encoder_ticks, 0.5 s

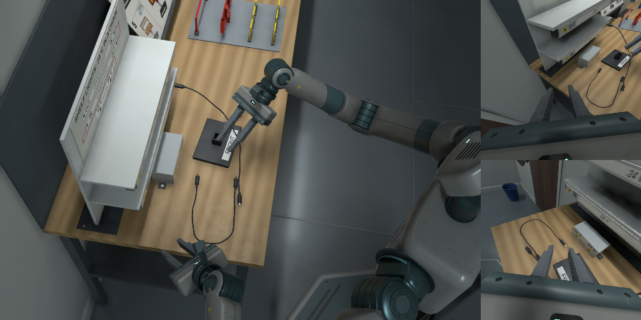R joints 47 17 -30 93 -110 86 -34, 676 0 952, 14 72 -68, 98 -18 0, 38. L joints 119 86 -126 139 45 -49 -122, 553 373 1025, 74 -18 -64, -23 -97 0, 38. Torso joints 707. Base. Camera 149 732 2371, 28 -43 -86, -79 -61 5
2580,2239,1704,3110,801,3026,1663,38,3398,3023,616,3632,2562,1491,656,38,707,0,0,2048

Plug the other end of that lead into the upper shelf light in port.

2547,2224,1650,3095,914,3085,1469,38,3399,3023,617,3632,2565,1489,655,38,706,0,0,2048
